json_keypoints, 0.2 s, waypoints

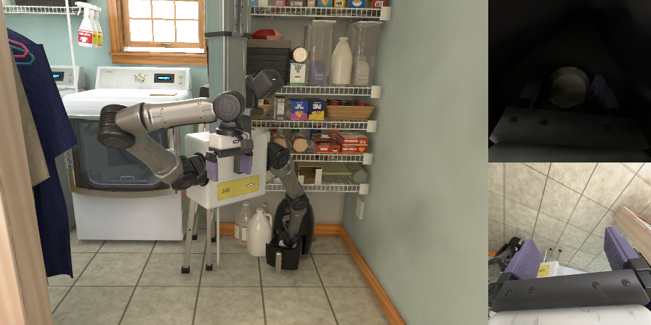R 441 -292 920, 0 0 -100, 0 -100 0, 94. L -215 578 63, -40 9 -91, 23 97 0, 63. Base. Camera 1162 -793 1201, -76 58 -28, 60 80 2
{"right": {"points": [440.3, -292.3, 1039.6, 440.6, -235.3, 919.6, 440.5, -349.3, 919.6]}, "left": {"points": [-167.5, 567.0, 172.5, -206.0, 618.5, 63.1, -224.9, 538.2, 63.1]}, "base": [0.0, 0.0, 0.000]}

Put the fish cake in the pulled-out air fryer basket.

{"right": {"points": [440.6, -292.1, 1039.5, 440.9, -235.1, 919.5, 440.8, -349.1, 919.5]}, "left": {"points": [-166.7, 567.1, 171.1, -206.5, 613.2, 61.6, -223.0, 542.6, 61.8]}, "base": [0.1, -0.1, 0.000]}
